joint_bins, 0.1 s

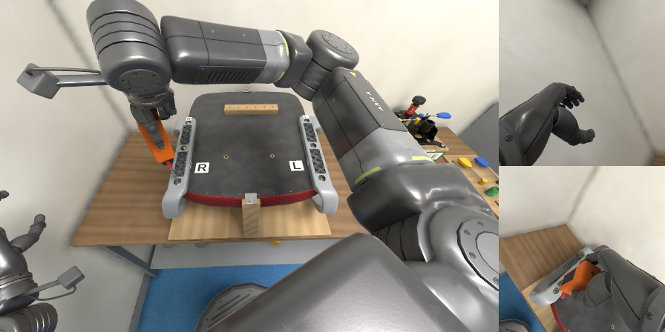R joints 98 23 -75 112 66 -102 87, 430 -19 434, -1 5 -100, 100 -5 -1, 36, tips 15 21 124, 24 71 125, 7 72 125, -10 43 56, -22 41 51. L joints -15 26 -1 131 -62 -22 96, 446 278 352, 95 -8 -29, -30 -23 -93, 60, tips 15 -9 124, 21 -84 125, 4 -84 125, -13 -85 121, -28 -87 109. Torso joints 364. Base. Head -29 50. Camera 59 -36 712, 56 -31 -77, -49 -87 0

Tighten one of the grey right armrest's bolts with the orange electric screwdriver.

128 128 128 128 128 128 128 56 128 128 128 128 128 128 128 128 128 128 128 128 128 128 128 128 128 128 128 128 128 128 159 128 128 128 128 128 128 128 128 128 128 128 128 128 128 128 128 128 128 128 128 128
